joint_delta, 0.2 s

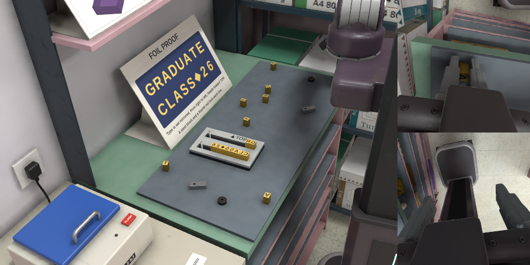R joints -27 -2 23 142 0 17 27, 237 -98 1152, 0 0 -100, 0 -100 0, 94. L joints 4 63 22 85 0 10 -105, 445 215 896, 0 0 -100, -98 19 0, 17. Torso joints 907. Base. Camera -1025 152 1783, 72 32 -61, 35 -93 -7

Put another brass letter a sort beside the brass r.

R500500500501500500500500 L500470502522499506500483 B500500500
